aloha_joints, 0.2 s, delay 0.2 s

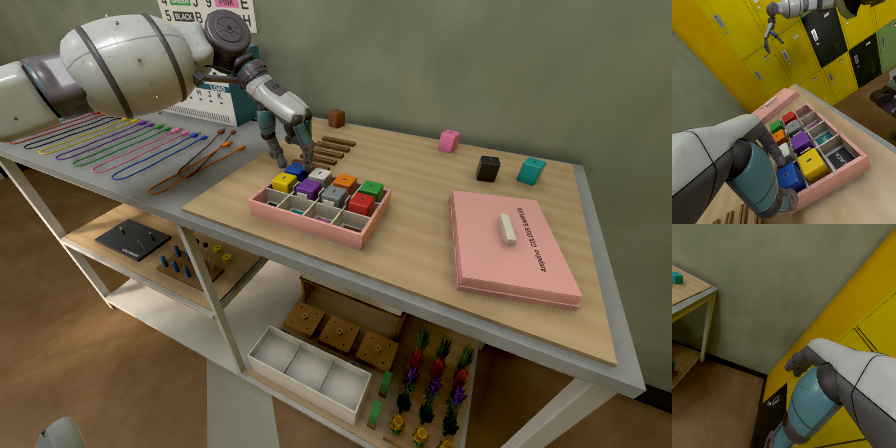R joints 43 98 18 109 93 -76 22, 635 -538 248, 0 0 -100, 100 0 0, 119, tips 21 -14 152, 30 130 154, 6 130 155. L joints 124 84 -80 94 131 -78 -68, 639 501 73, 3 -12 -99, -24 96 -13, 25, tips 21 -26 153, 22 -89 155, 9 -55 79. Torso joints 269. Base. Head 40 39. Camera 247 55 379, 59 50 -63, 64 -77 0
[2.157, 1.468, -1.401, 1.641, 2.280, -1.367, -1.183, 0.21, 0.021, -0.026, 0.153, 0.022, -0.089, 0.155, 0.009, -0.055, 0.079, 0.757, 1.710, 0.312, 1.896, 1.617, -1.323, 0.376, 1.00, 0.021, -0.014, 0.152, 0.030, 0.130, 0.154, 0.006, 0.130, 0.155, 0.269, 0.000, 0.000, 0.000, 0.699, 0.681]

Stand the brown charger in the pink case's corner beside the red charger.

[2.187, 1.422, -1.356, 1.558, 2.228, -1.374, -1.063, 0.26, 0.021, -0.022, 0.153, 0.021, -0.094, 0.155, 0.009, -0.053, 0.089, 0.755, 1.712, 0.312, 1.895, 1.618, -1.321, 0.376, 1.00, 0.021, -0.014, 0.152, 0.030, 0.130, 0.154, 0.006, 0.130, 0.155, 0.269, 0.000, 0.000, 0.000, 0.696, 0.682]
